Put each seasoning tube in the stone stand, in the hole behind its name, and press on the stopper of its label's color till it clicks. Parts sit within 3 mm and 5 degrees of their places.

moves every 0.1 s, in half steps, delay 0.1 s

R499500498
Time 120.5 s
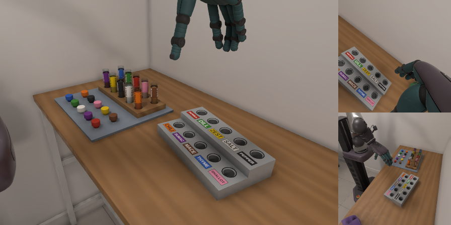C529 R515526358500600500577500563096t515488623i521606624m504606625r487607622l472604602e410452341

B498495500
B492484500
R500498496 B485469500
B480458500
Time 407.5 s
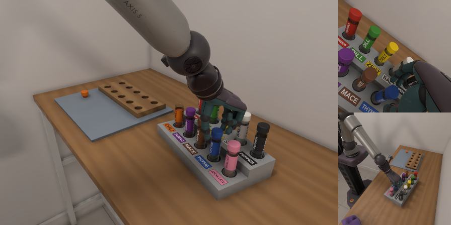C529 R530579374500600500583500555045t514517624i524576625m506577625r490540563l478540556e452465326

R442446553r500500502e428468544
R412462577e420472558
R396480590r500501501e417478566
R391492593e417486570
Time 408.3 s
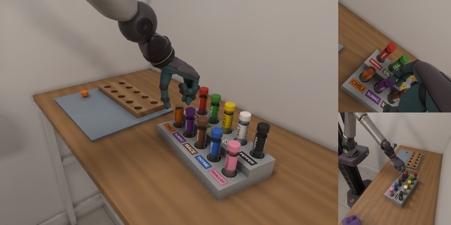C529 R503571399500600500584500555044t514517624i524576625m506576625r490540566l479539560e425459347

R390512596
R390512596
R389514594
R389516594
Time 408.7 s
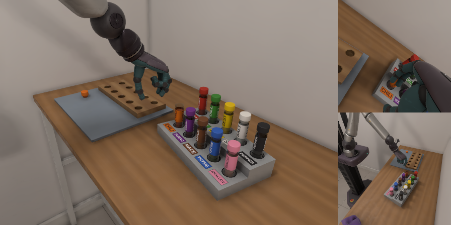C529 R484573415500600500584500555044t514517624i524576625m506576625r490540566l479539560e409463359

R391518593
R391518593
R392518592
R392520592
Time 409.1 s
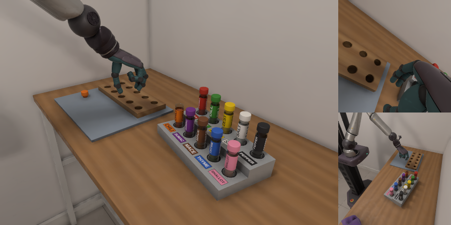C529 R466576431500600500584500555044t514517624i524576625m506576625r490540566l479539560e392470368

R392522592
R391524593
R392524592
R391526590
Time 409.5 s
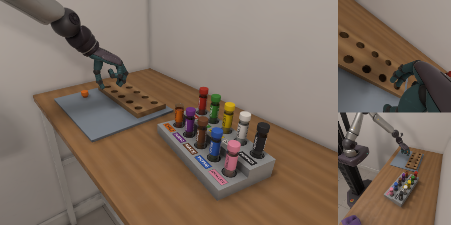C529 R448580448500600500584500555044t514517624i524576625m506576625r490540566l479539560e379480374

R393528589
R393534589
R395540588e448584534
R407548578e458584533
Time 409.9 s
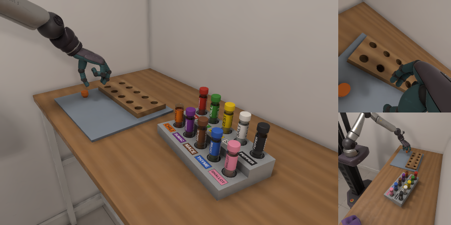C529 R430585464500600499584500555044t514517624i524576625m506576625r490540566l479539560e369492379

R428552560e470576529
R454544537e482556523
R478526518
R491510505
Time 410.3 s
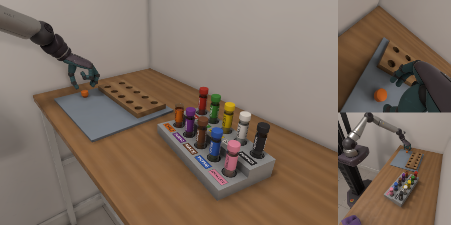C529 R419593473500600499584500555044t514517624i524576625m506576625r490540566l479539560e365501383

hold
hold
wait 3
R503496496
hold
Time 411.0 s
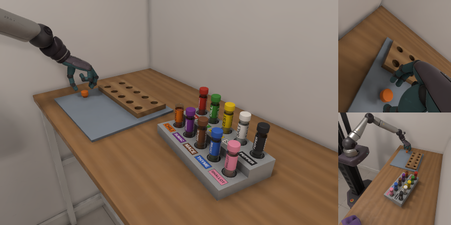C529 R418594474500600500583500555044t514517624i524576625m506576625r490540566l479539560e365503384

hold
hold
hold
R501512497t501505500i500495500m500495500
R501526497
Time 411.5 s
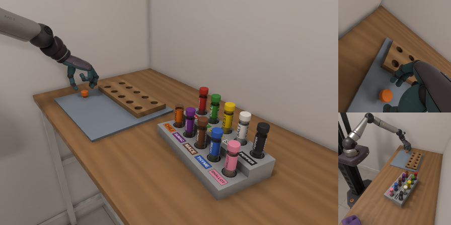C529 R418594474500600500583500555042t515518624i524575625m506575625r490540566l479539560e365503384

R501534497i500495500m500495500
R501530497t500503500i500495500m500495500
R501518497t500503500i500495500m500495500
Ri500495500m500495500
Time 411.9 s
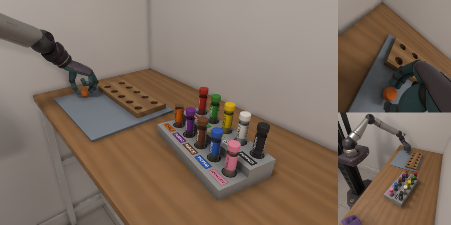C529 R418600474500600500583500555030t515523624i524568625m506568625r490540566l479539560e365506385

R501502497t500503500i500495500m500495500
Rt500503500i500495500m500495500
Rt500503500i500495500m500495500
Rt500499500i499500500m500495500
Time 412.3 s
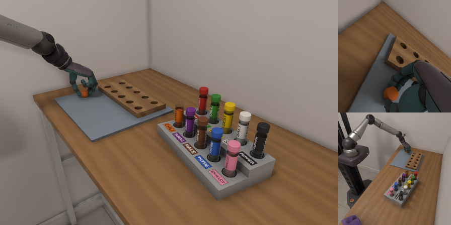C529 R418600474500600500583500555023t515525624i524563626m506563626r490540566l479539560e365506385

Rt500505499i499497499m500498499
Rt501516496i499492498m500494497r500500498l500500498
Rt502526492i499488496m500491495r500500497
Rt502520495i499491497m500492496l501500497
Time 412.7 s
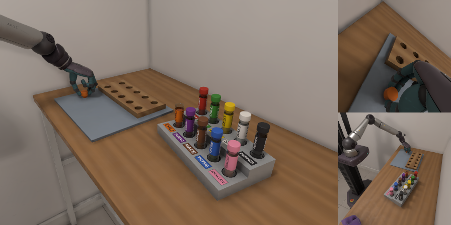C529 R418600474500600500583500555020t515527624i524562626m506561625r490540564l479539558e365506385

Rt502520494i498489496m500490496r500500497
Rt502520494r500500497l501501497
R507488492t502522493i498488496
R521470484t503523493m499489495r500500497l500500498
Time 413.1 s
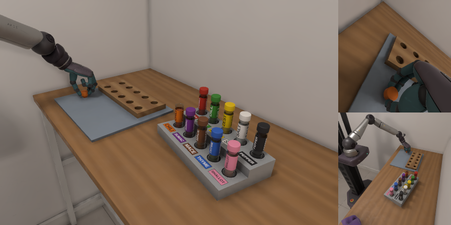C529 R418600474500600500583500555020t515527624i524562625m507561625r490540561l479540555e365506385

R544454468l500500498
R570446452t503524492i497488496r500501497l500500498
R591446437t503525492i497487496m499488495l500501498
R602448431
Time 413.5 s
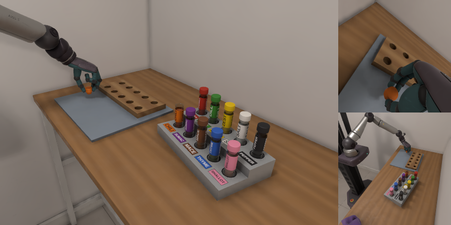C529 R428592467500600500583500555019t515527624i524562625m506561625r491541558l479540552e369496383

R606454427t503525491i497486495r499501499l500501499
R608458426t503526491r499501499l500501499
R610460425t504528490i497485494m500487494
R612462424r500501499l500501499
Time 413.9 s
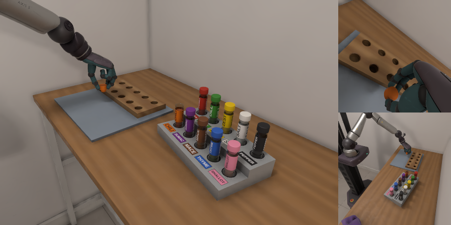C529 R447585455500600500583500555019t515527624i523562626m505561625r490542556l478541551e380484379

R610464425i498484494
R610466425
R610466425
R612466424
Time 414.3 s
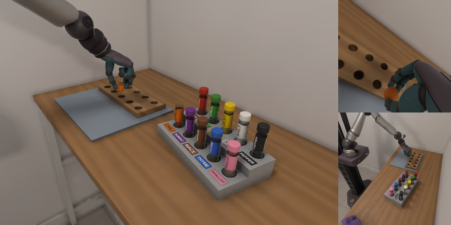C529 R465579443500600500583500555019t516527624i524562625m505561625r490543556l478542551e394475374

R612468424
R612468424
R612472424
R613472423
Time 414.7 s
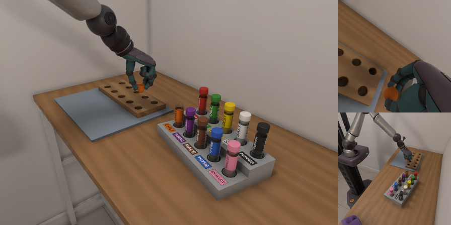C529 R484574431500600500583500555019t516527624i525562625m505561625r490543556l478542551e410468368

R613478423
R613482423
R602494431
R583508443
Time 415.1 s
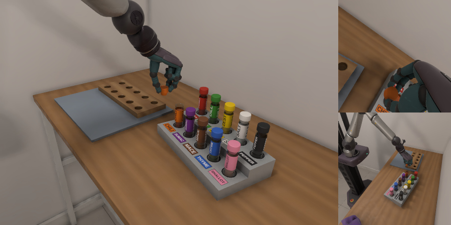C529 R503572418500600500583500555019t516527624i525562625m505561625r490543556l478542551e425465360

R554516461
R527512479
hold
Rt503529489
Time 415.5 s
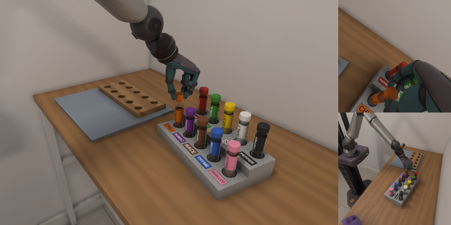C529 R510574414500600500583500555019t516527624i525562625m505561625r490543556l478542551e432466357

hold
hold
R503508496
R503516496
R503520496
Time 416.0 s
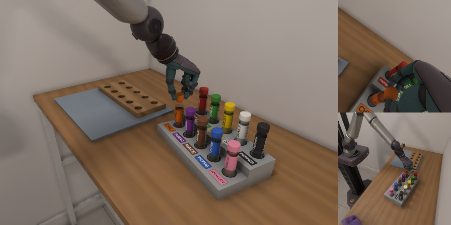C529 R510575414500600500583500555019t516528624i525562625m505561625r490543556l478542551e433467358

R503518496
R501518497
R501518497
R499512498
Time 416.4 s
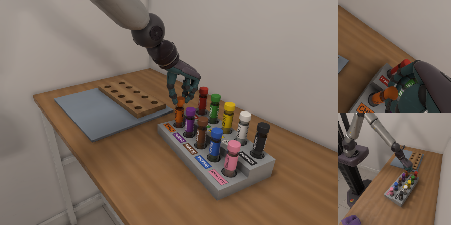C529 R511578413500600500584500555019t516528624i525562625m505561625r490543556l478542551e435468359

R499506498
hold
hold
hold
hold
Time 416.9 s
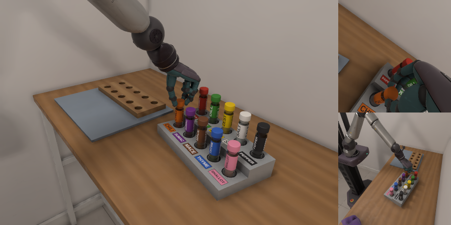C529 R510579414500600500583500555019t516528624i525562625m505561625r490543556l478542551e435468359

hold
R498502496
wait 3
R499504498t503533487i496482493m500485493
R501506497t503536484i496480492m500484492
R499510498m500483492
R498516496t504537484
R498520496
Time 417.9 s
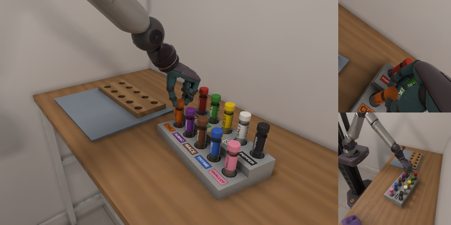C529 R511579414500600500584500555019t515528624i525562625m507561625r490543556l478542551e435468359

R498524496
R498528496
R497530495
hold
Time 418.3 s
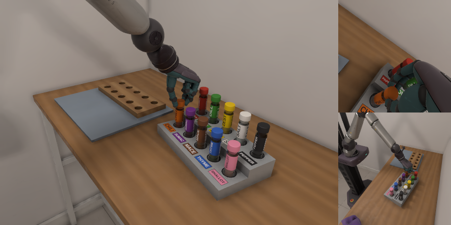C529 R511580414501600501584499555019t515528624i525562625m507561625r490543556l478542551e436469360

R497528495
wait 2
R497512495t502520494i498490497m499491496
R497498495t501500500i500499500m500499500
R497496495t500498500i500502500m500502500
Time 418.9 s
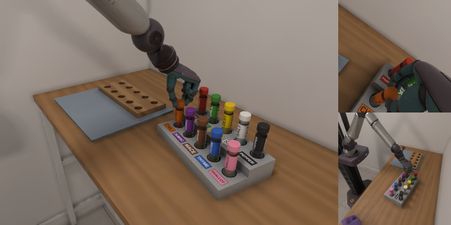C529 R511580414501600500583499555019t515527624i525562625m507561625r490543556l478542551e436469359

Rt500497500i500504500m500504500
R498498496t500492500i500511500m500512500r500499502l500499501
Rt500488500i500515500m500517500r500497503l501497503
Rt500493500i499510500m500511500r500498506l500499504
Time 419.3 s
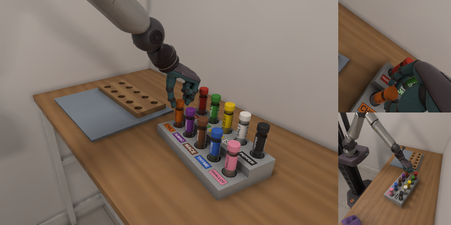C529 R511580413500600500583500555039t515518624i525573626m507573625r490541558l478541552e435468359

R499494498t500498500m499504500r500499504l500499503
R499476498t500502500r500500503l501499506
R499452498r500500502
R495422496r500500502
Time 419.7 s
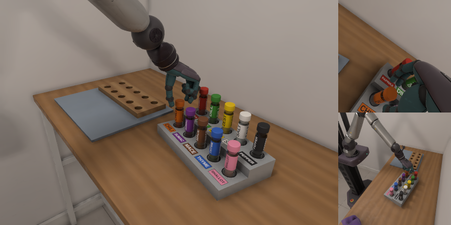C529 R510577414500600500583500555045t515517624i524577625m506577625r490540562l479539558e434467358

R488402490r500500502e451468467
R470398477r500500502e438460455
R450406465r500500502e430456444
R429426451e426456432
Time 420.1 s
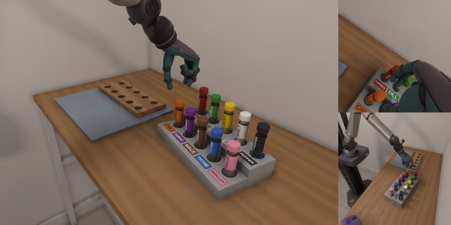C529 R508562412500600500583500555045t515517624i524577625m506577625r490540565l479539559e427463353

R420446442
R425464447
R439474457
R463486472
